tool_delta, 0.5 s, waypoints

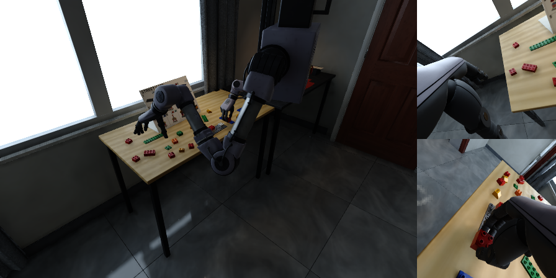R 125 729 1353, 0 100 0, -69 0 -72, 25, tips 14 28 124, 22 68 125, 5 68 125, -12 41 57, -27 39 52. L -242 501 813, 0 100 0, 90 0 -43, 96, tips 15 12 123, 26 -105 124, 5 -106 125, -16 -106 122, -40 -102 103. Base. Camera 789, -1 55 83, 100 1 0

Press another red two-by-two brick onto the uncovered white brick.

R471541493500500499485t506542479i498475491m500477489r500500500l500500499 L500500500500500500500
